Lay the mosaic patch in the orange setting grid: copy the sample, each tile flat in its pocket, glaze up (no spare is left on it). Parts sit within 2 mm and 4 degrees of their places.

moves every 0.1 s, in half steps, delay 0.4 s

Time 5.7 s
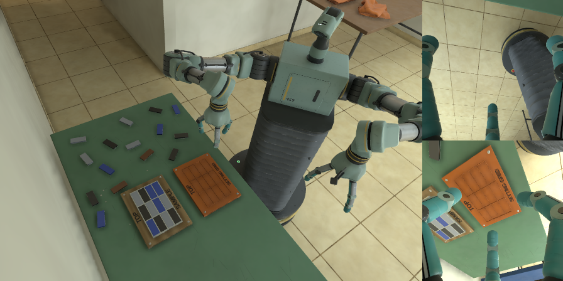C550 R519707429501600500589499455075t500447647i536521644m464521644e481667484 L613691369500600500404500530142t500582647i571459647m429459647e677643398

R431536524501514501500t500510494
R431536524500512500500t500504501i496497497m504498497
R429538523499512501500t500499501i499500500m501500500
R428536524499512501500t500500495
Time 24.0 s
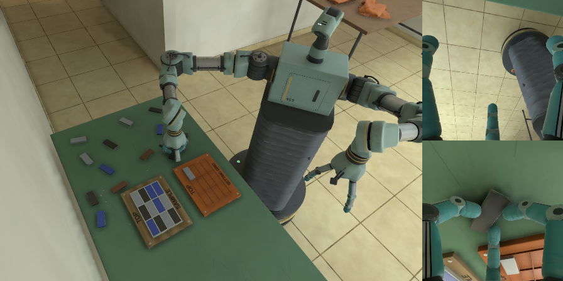C550 R482757444500600500597500475030t500475633i518513631m482513631e475688514 L613691369500600500404500530142t500582647i571459647m429459647e677644398

R542474465501460501500
R543482463500460500500
R542488465500460500500
R543494463500458500500
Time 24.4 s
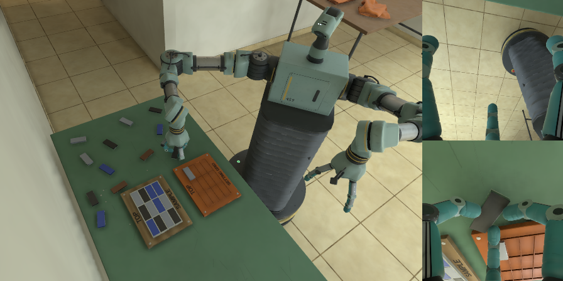C550 R485751441500600500599500487030t500475633i518513631m482513631e475686512 L613690369500600500404500530142t500582647i571459647m429459647e677644398

R543496463500458500500
R545500465499458499500
R543502466499458499500
R539504468500462500500
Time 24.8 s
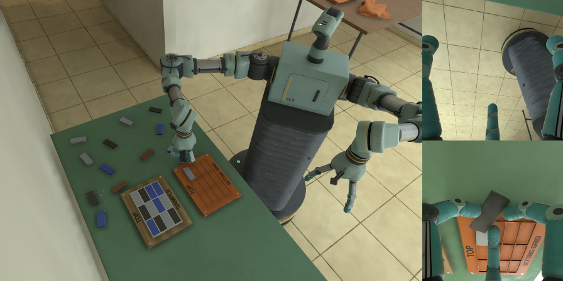C550 R493749434500600500599500513030t500475633i518513631m482513631e476685504 L613691369500600500404500530142t500582647i571459647m429459647e677644398

R532506473500468500500
R526506480499476501500
R520508486499482501500
R514506491500488500500
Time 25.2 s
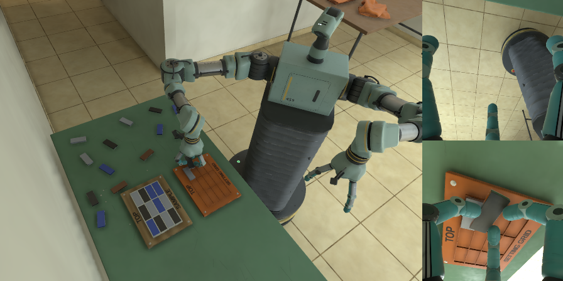C550 R501749428501600500592499540030t500475633i518513631m482513631e477685495 L613691369500600500404500530142t500582647i571459647m429459647e677644398

R508504497
R504502501
hold
hold
